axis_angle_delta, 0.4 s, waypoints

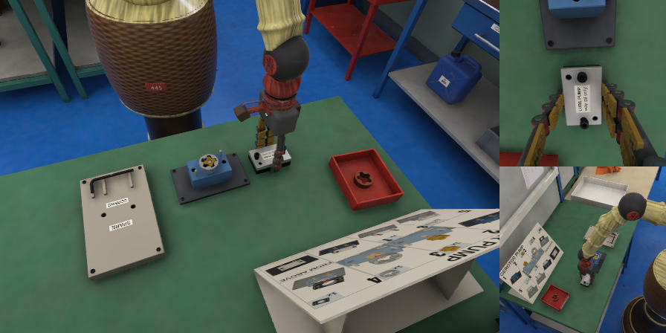R 482 300 23, 0 1 -100, -97 -26 0, 55. Base. Camera 953 166 619, -59 11 -80, 11 99 5

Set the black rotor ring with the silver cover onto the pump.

position: 0.6 -2.3 8.3; rotation: 0.89 -0.38 0.25 0.1; gripper: 4.6
base: 0.0 0.0 0.0
